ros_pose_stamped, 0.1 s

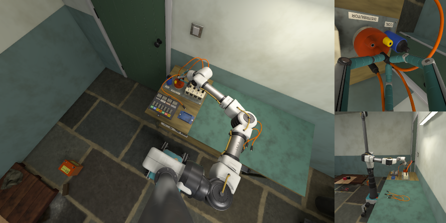R 674 244 159, 19 63 -75, 29 69 66, 12, tips 0 -21 200, 8 0 195, -8 1 195. Base. Camera 44 22 1069, 32 17 -93, 47 -88 0
pose: {position: {x: 0.6736, y: 0.2444, z: 0.1585}, orientation: {x: 0.171, y: 0.920, z: 0.351, w: 0.038}}
gripper: {position: 0.0120}
thumb: {thumb_x: 0.0000, thumb_y: -0.0207, thumb_z: 0.1995}
index: {index_x: 0.0081, index_y: 0.0000, index_z: 0.1952}
middle: {middle_x: -0.0084, middle_y: 0.0007, middle_z: 0.1954}
base: {forward: 0.0000, left: 0.0000, turn_left: 0.000}

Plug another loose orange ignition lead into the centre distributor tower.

pose: {position: {x: 0.6736, y: 0.2449, z: 0.1597}, orientation: {x: 0.171, y: 0.919, z: 0.352, w: 0.039}}
thumb: {thumb_x: 0.0000, thumb_y: -0.0196, thumb_z: 0.1993}
index: {index_x: -0.0089, index_y: -0.0024, index_z: 0.1890}
middle: {middle_x: 0.0084, middle_y: -0.0019, middle_z: 0.1894}
base: {forward: 0.0001, left: 0.0001, turn_left: 0.000}
